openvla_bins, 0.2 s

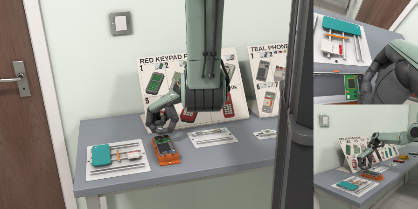R 17 105 1124, 3 97 24, -94 -6 34, 0, tips 22 47 128, 25 62 131, 8 52 82, -13 49 72. Base. Camera 1350, -6 -93 -37

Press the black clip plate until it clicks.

127 131 130 128 106 121 0 128 128 128 128 129 128 128 128 128 128 128 128 128 128 128
